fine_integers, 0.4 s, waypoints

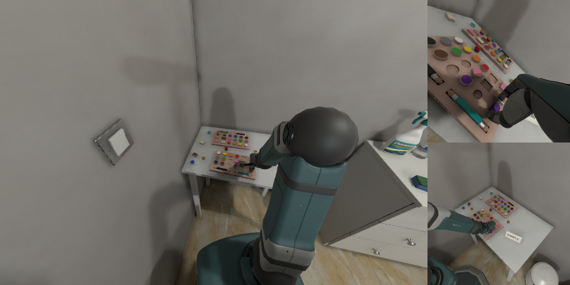R 478 -126 28, 0 0 -100, 95 -32 0, 9, tips 16 30 124, 15 62 125, 6 45 62. Base. Camera 22 160 687, 72 -11 -68, -15 -99 0
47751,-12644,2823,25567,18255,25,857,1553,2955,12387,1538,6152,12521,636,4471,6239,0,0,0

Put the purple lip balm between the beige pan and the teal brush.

47716,-12645,2819,25531,18316,-16,1371,1545,2613,12403,1539,6506,12548,630,4422,6305,10,0,0
